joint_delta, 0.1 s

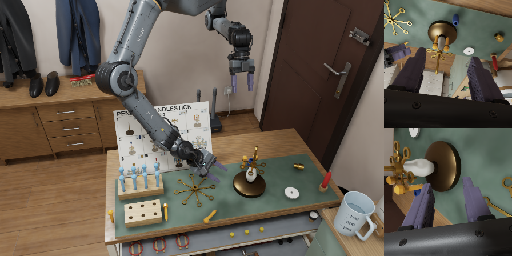R joints -3 53 -67 82 17 4 -76, 306 -291 136, 60 41 -68, -22 -74 -64, 42. L joints -18 19 -42 129 -11 -79 8, 254 6 354, 27 -31 -91, 75 66 0, 60. Torso joints 772. Base. Camera 592 -1057 1016, -37 69 -63, 87 49 2

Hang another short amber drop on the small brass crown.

R513526537532385414657500 L500500500500500500500500 B500500500
